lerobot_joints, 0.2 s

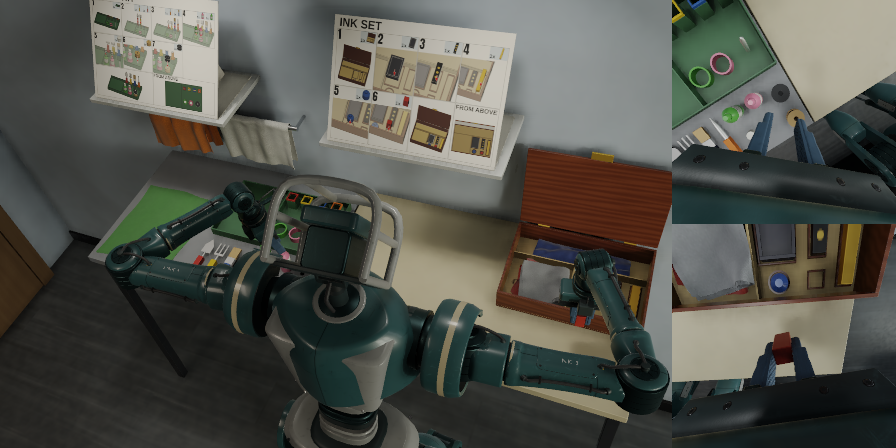R joints 65 86 -75 112 85 -82 18, 365 -419 118, 0 1 -100, 15 -99 -1, 22. L joints 90 98 -90 132 96 -76 -12, 316 347 181, 14 -21 -97, -70 -71 5, 31. Torso joints 429. Base. Camera -568 -419 1512, 56 36 -75, 39 -91 -15
{"right_j1.pos": 65.2, "right_j2.pos": 85.7, "right_j3.pos": -74.9, "right_j4.pos": 112.4, "right_j5.pos": 84.8, "right_j6.pos": -81.5, "right_j7.pos": 18.2, "right_grip.pos": 20, "left_j1.pos": 90.2, "left_j2.pos": 98.3, "left_j3.pos": -90.4, "left_j4.pos": 131.6, "left_j5.pos": 95.7, "left_j6.pos": -76.4, "left_j7.pos": -11.8, "left_grip.pos": 28, "t1.pos": 428.5, "forward.pos": 0.0, "left.pos": 0.0, "turn_left.pos": 0.0}

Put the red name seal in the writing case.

{"right_j1.pos": 70.1, "right_j2.pos": 82.9, "right_j3.pos": -79.2, "right_j4.pos": 105.3, "right_j5.pos": 85.3, "right_j6.pos": -81.8, "right_j7.pos": 16.6, "right_grip.pos": 15, "left_j1.pos": 90.1, "left_j2.pos": 98.3, "left_j3.pos": -90.6, "left_j4.pos": 131.6, "left_j5.pos": 95.6, "left_j6.pos": -76.2, "left_j7.pos": -11.8, "left_grip.pos": 28, "t1.pos": 429.8, "forward.pos": 0.1, "left.pos": 0.0, "turn_left.pos": 0.0}
